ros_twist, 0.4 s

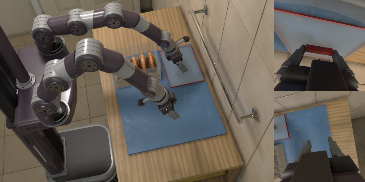R 551 -246 190, 42 0 -91, 1 -100 0, 60. L 683 114 37, 42 0 -91, -2 100 0, 94. Base. Camera 365 -935 1392, 3 56 -83, 98 -17 -8

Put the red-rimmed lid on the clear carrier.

right_twist: {linear: {x: -0.001, y: 0.000, z: 0.000}, angular: {x: 0.00, y: 0.00, z: 0.00}}
right_gripper: {position: 0.060}
left_twist: {linear: {x: 0.000, y: -0.001, z: -0.001}, angular: {x: 0.00, y: 0.01, z: 0.00}}
left_gripper: {position: 0.079}
cmd_vel: {linear: {x: 0.000, y: 0.000}, angular: {z: 0.000}}
